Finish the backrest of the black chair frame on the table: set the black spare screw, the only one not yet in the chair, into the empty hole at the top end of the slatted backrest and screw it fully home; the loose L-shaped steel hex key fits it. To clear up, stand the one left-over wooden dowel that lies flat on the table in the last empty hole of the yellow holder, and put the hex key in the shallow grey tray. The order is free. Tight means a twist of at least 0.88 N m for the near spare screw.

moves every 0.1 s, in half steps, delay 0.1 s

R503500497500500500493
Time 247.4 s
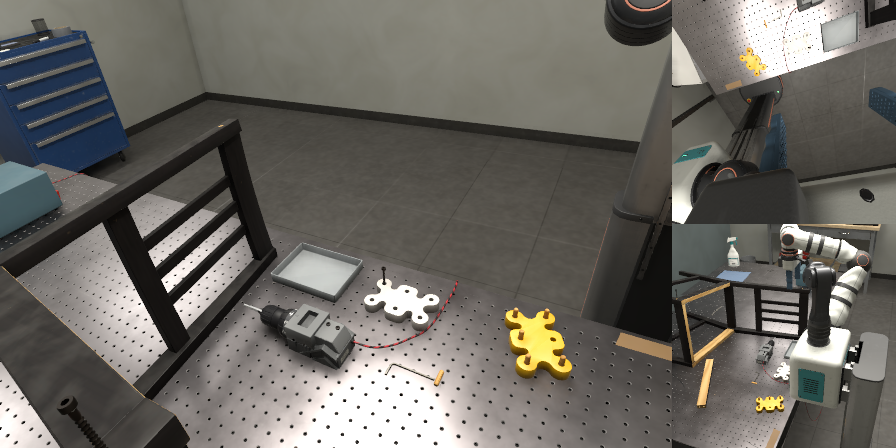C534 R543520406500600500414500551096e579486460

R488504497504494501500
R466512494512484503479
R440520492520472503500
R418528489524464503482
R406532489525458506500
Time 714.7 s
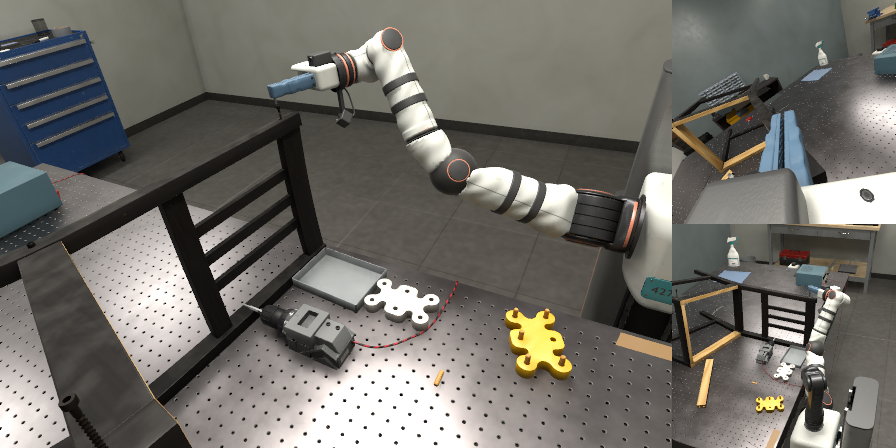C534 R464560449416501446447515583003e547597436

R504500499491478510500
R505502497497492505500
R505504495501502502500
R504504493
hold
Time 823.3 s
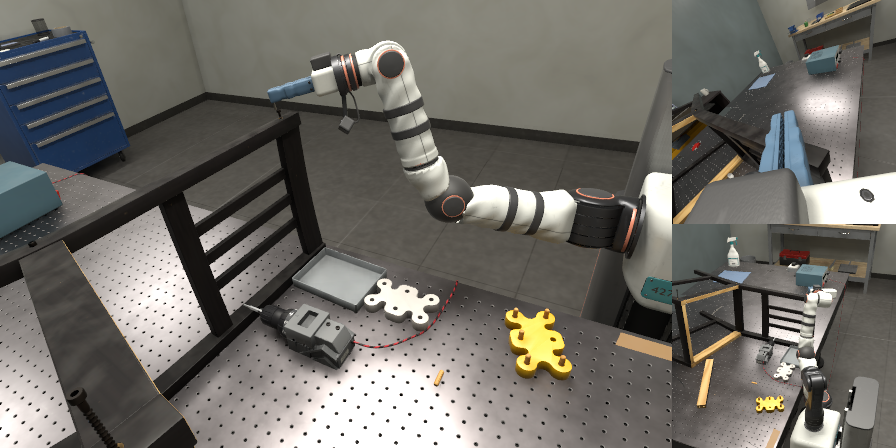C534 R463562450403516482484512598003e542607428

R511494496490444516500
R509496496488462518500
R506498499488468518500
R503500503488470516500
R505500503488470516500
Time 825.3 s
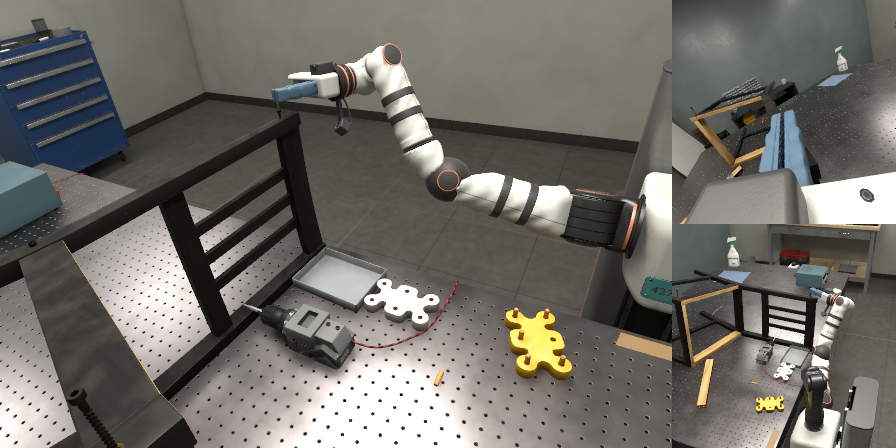C534 R466562451420493441441515579003e545608442

R503500497
R503500497502500499500
hold
hold
R501502496503502495500
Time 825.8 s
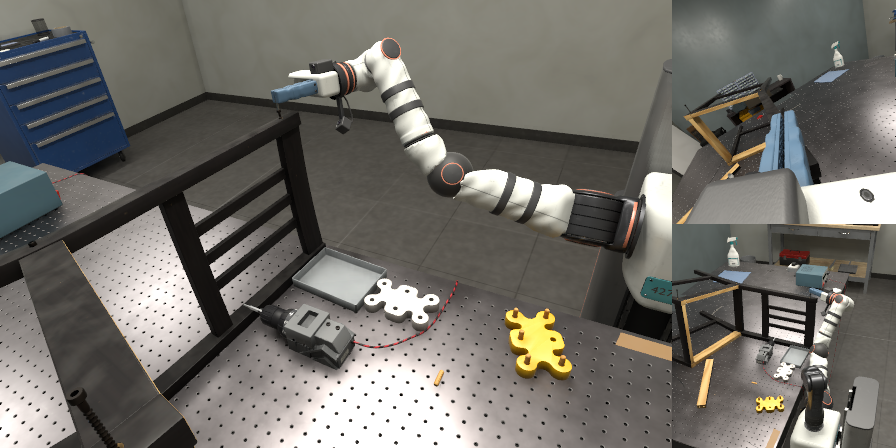C534 R465562450418497442442515580003e545604439

R499504494507506487500
R499504494509506488500
R499506494509508488500
R499506496509516488500
R499506498507528489500
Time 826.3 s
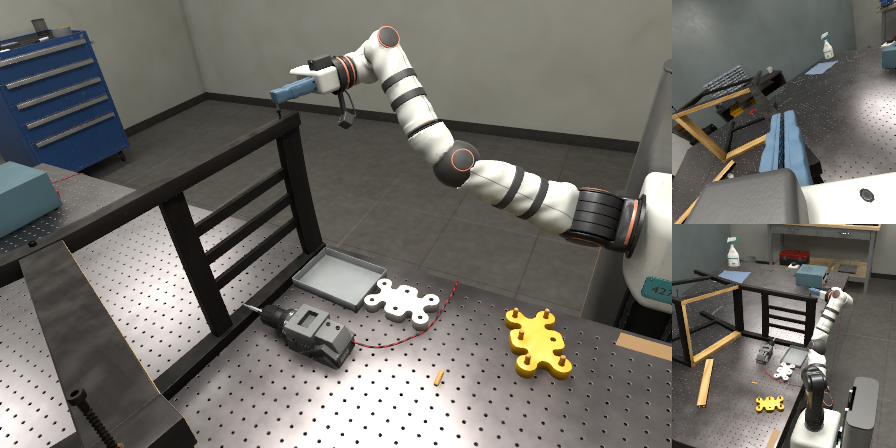C534 R465563450415508448449515585003e547597436

R499506498506540491500
R499506498508548492500
R499506498508552492500
R499506498508564492500
R498508500509578490500
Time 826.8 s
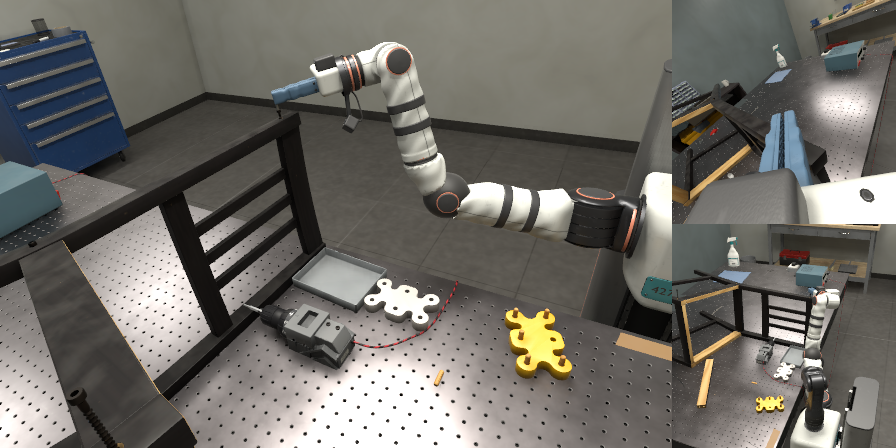C534 R465563450402517495497511599003e541612429

R498508501509586490500
R500508502509586488500
R500508500509576490500
R500508500506564491500
R502508500504556491500
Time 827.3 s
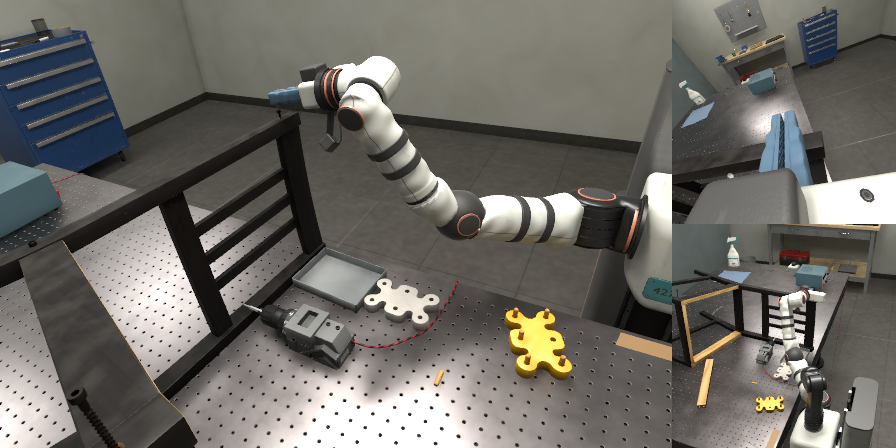C534 R465563451421520558559502580003e543608410

R500506498504536493500
R501506496501512496500
R500506498496488499500
R501506496496472501500
R501506496495466503500
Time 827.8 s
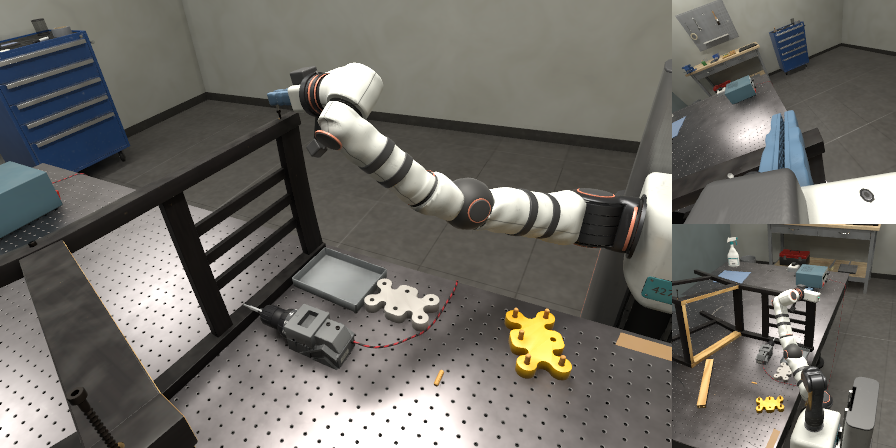C534 R464563451429521567569499573003e545601408

R501504496495468503500
R501504496496474501500
R501504496498478500500
R501504496500486500500
hold
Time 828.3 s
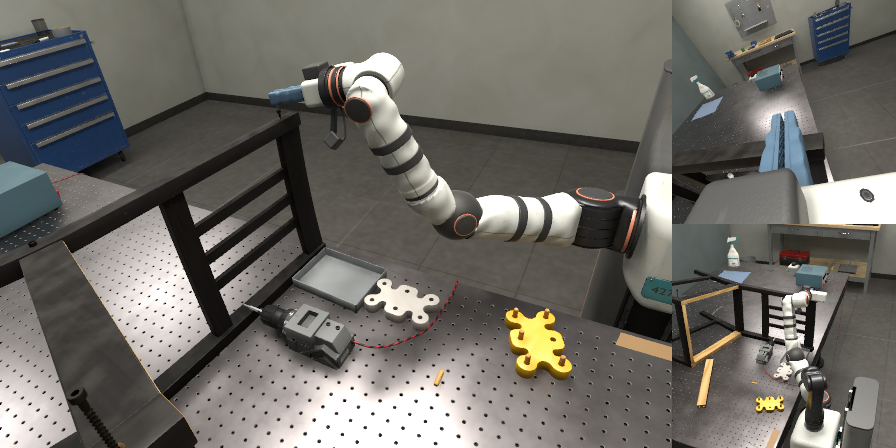C534 R464563451413520545547503588003e542609411

R501504496
R501504496499500498500
hold
hold
R501496496499498498500
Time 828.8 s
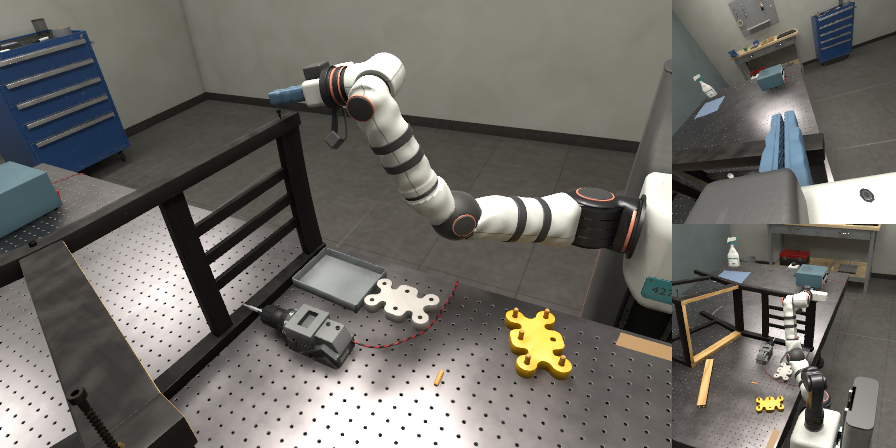C534 R464563451413520545546503589003e542609412

R501490496498492500500
R499490498493460504500
R499494496490424508500
R504494499490410510500
R509494498491414512500
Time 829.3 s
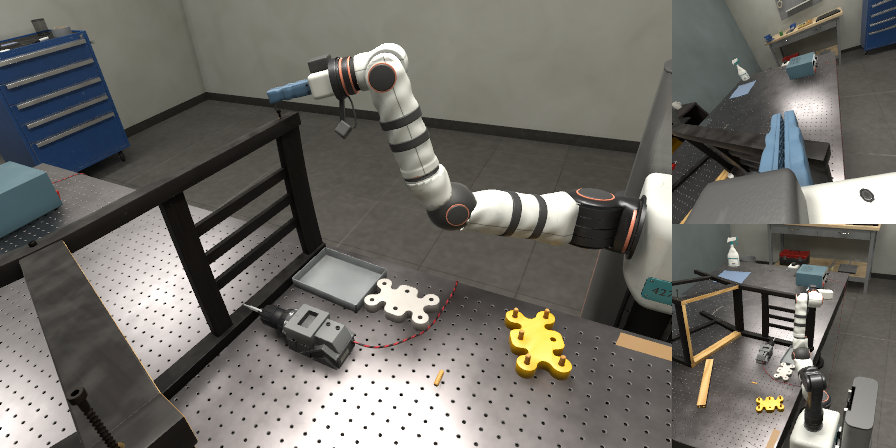C534 R463562450402519508510509599003e542609419

R509494496490422516500
R509496496490442518500
R507496497488460518500
R506498499488468516500
R506498501488470516500
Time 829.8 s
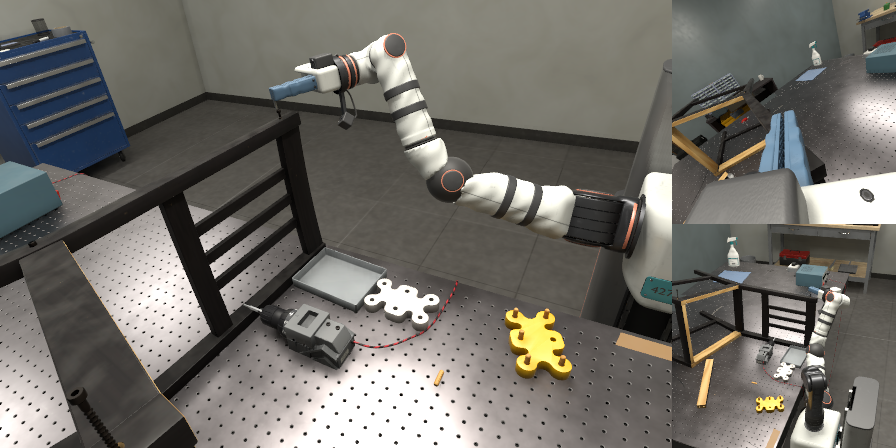C534 R464561450412503452453515587003e544604435

R505500503488470516500
R506500501491474514500
R504502499494488507500
R505504495500502502500
hold
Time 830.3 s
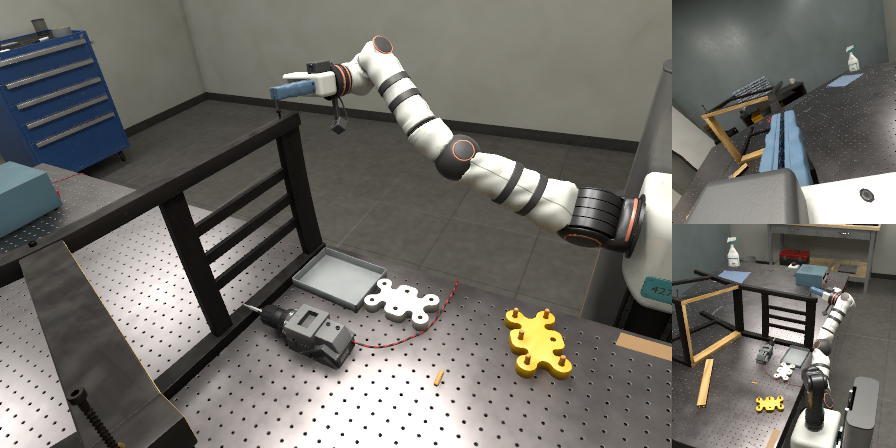C534 R465561451423490437436516575003e547600441

hold
hold
hold
R502502499500502498500
R505504497500504498500
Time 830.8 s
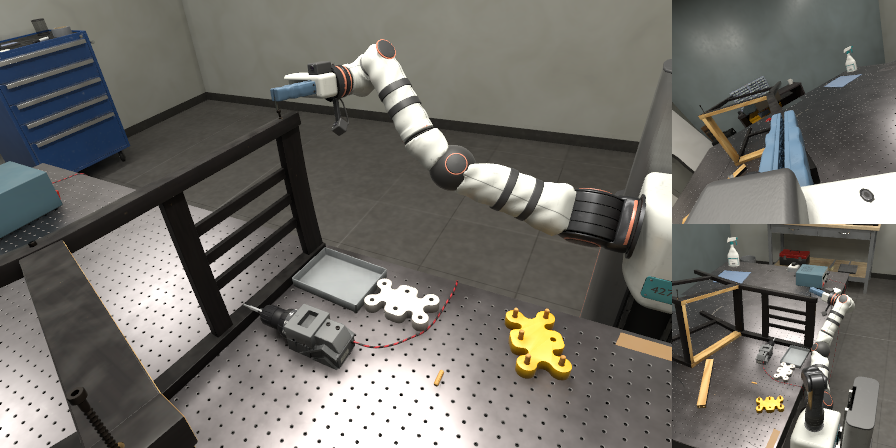C534 R465562451423490437437516576003e547602441

R507502497502506500500
R507502497502504499500
R507502497502504499500
R505500497503504497500
R503502497503504495500
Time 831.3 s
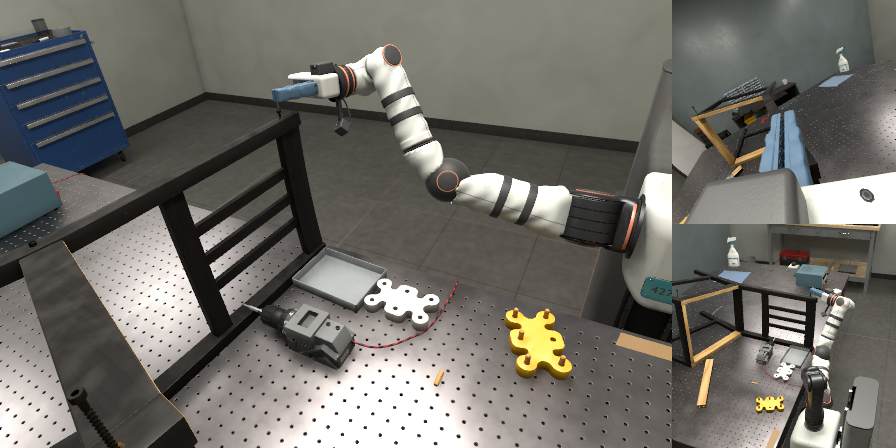C534 R466562451420493441441515579003e545608442

R503502497506504493500
R503502497
hold
hold
R503502497503502495500
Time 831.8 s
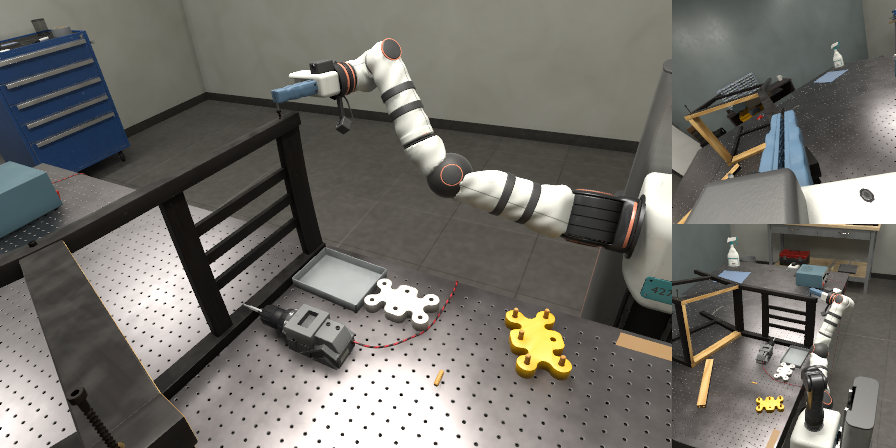C534 R466562451418497442442515580003e545605439

R501504494509504488500
R499504494509506486500
R499506494509508488500
R499506496509516490500
R499506498507528489500
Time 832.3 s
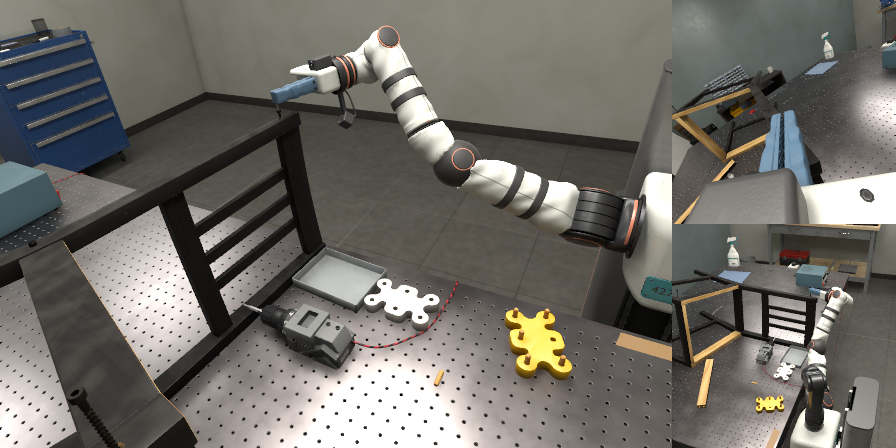C534 R465563450415508448449515585003e547597436

R499506498507540489500
R499506498508548492500
R499506496508552494500
R499506498508562492500
R498508500509576490500
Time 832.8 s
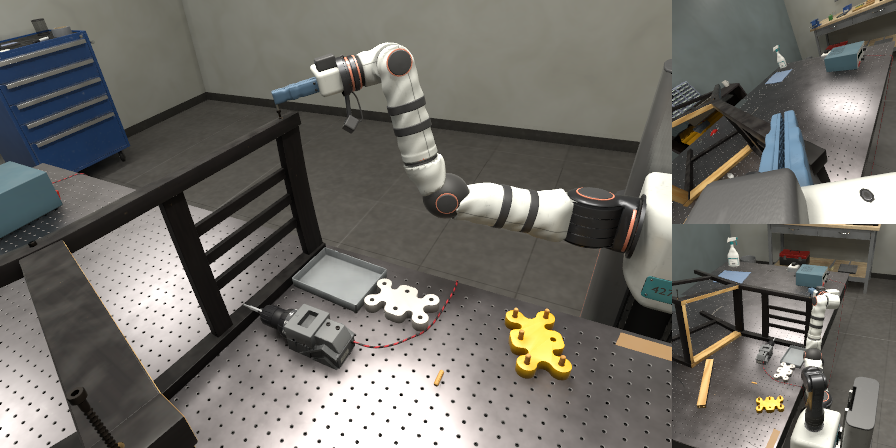C534 R465563451402516494496511599003e541613429

R498508500509584490500
R500508502509586488500
R500508500509576488500
R500508500507566489500
R502508500504558491500
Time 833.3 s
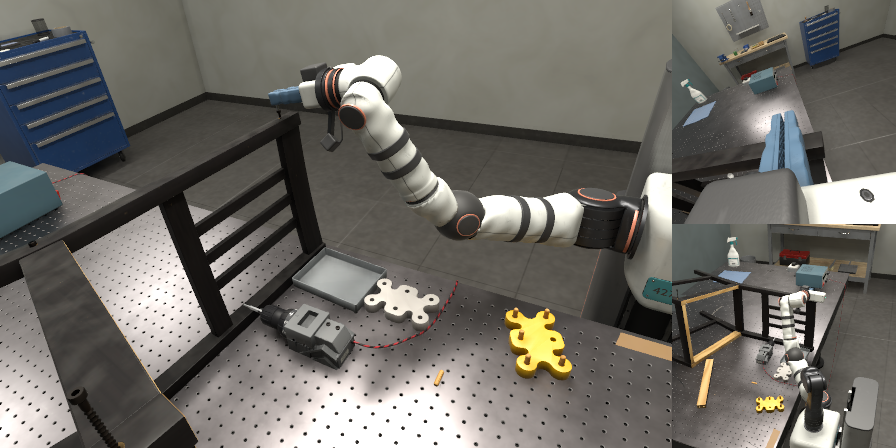C534 R465563451424520561563501578003e544606409

R500506498503538495500
R501506496
R500506498496490499500
R501506496496472501500
R501506496496466501500
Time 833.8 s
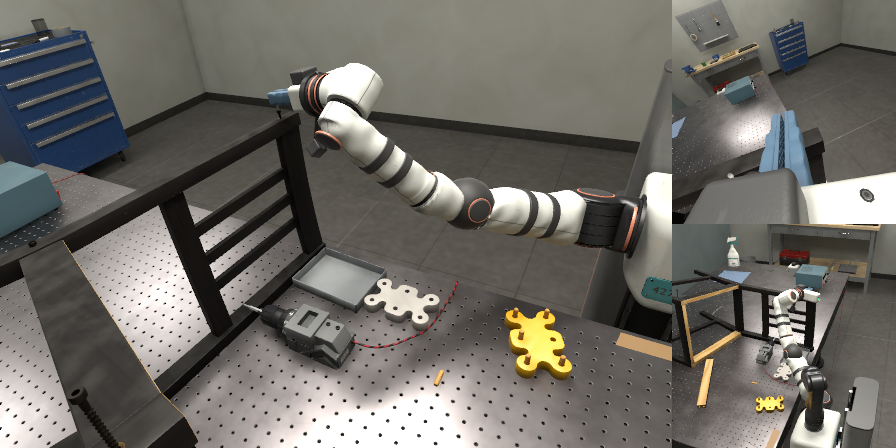C534 R465563451429521568569500572003e545601408

R501506496496468501500
R501504496498474501500
R501504496498478501500
R501504496498486500500
hold
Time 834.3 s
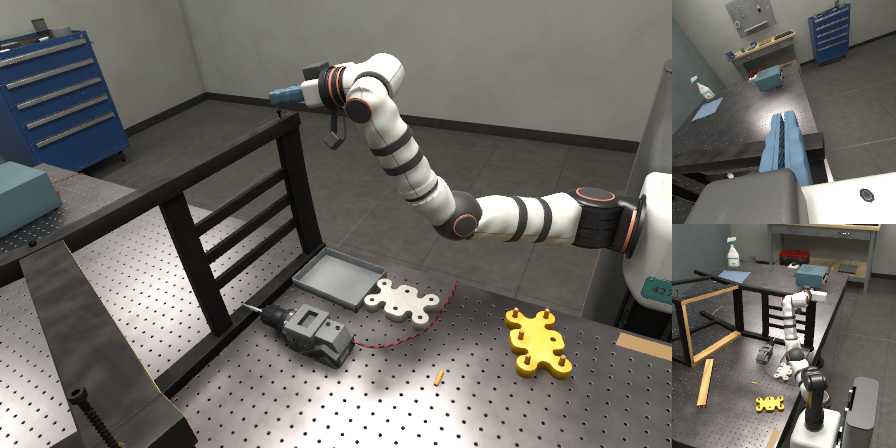C534 R465563451413520545547504588003e542609412

hold
R501496496499498498500
R500490498498490500500
R499490498493456504500
R499496496490422508500
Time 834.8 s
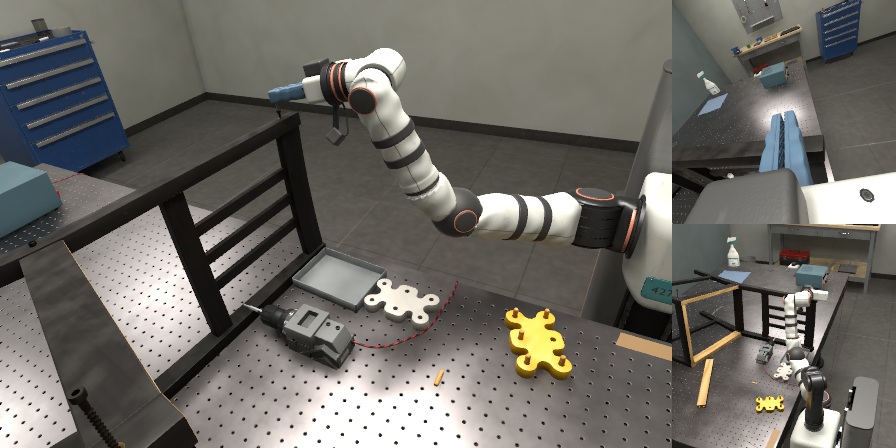C534 R464562450407521531533506594003e542608415

R504494499489410512500
R508494500491414514500
R511494496491424514500
R509494496490444516500
R509496498490462518500
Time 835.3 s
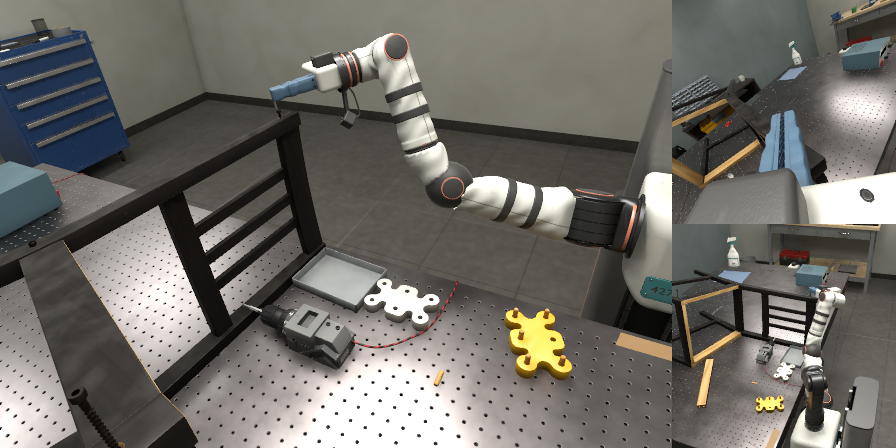C534 R464561450407510464465514593003e543605431

R506498499488468516500
R503500503488468516500
R505500503488470516500
R506500499489476514500
R505502497494490507500
